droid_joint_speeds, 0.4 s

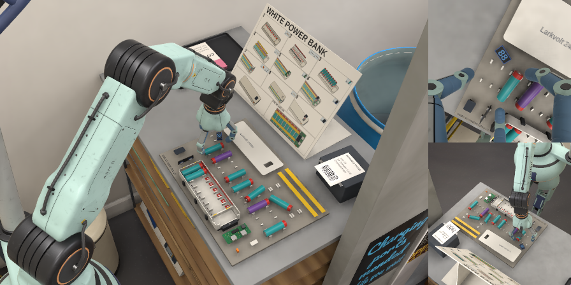R joints -27 37 91 6 42 111, 473 286 49, 0 14 -99, 3 -99 -14, 85, tips 0 -51 147, 44 25 146, -44 26 146. Torso joints 275. Base. Camera 40 -531 1062, 32 59 -74, 88 -48 0

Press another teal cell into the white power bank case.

[-0.01, -0.01, -0.02, -0.08, 0.06, 0.07, 0.59, 0.000, 0.038, 0.000, -0.032, -0.019, 0.000, 0.031, -0.020, 0.000, 0.000, 0.000, 0.000, 0.000]
